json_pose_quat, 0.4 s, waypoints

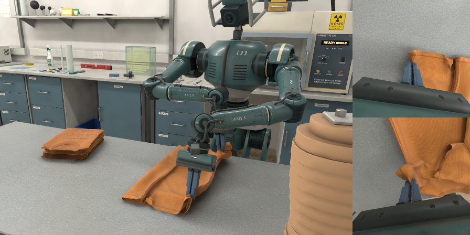R 346 94 889, -4 11 -99, 8 -99 -11, 4. L 622 121 855, 37 7 -93, 13 -99 -2, 3. Base. Camera 1231 451 1302, -81 -51 -29, -54 84 2
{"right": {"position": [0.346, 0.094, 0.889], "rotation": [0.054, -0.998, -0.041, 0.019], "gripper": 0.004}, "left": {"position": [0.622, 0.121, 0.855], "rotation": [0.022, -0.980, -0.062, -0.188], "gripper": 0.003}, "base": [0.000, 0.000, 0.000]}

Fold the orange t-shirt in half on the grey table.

{"right": {"position": [0.354, 0.048, 0.902], "rotation": [0.087, -0.992, -0.089, 0.026], "gripper": 0.003}, "left": {"position": [0.625, 0.099, 0.862], "rotation": [0.048, -0.976, -0.061, -0.201], "gripper": 0.002}}
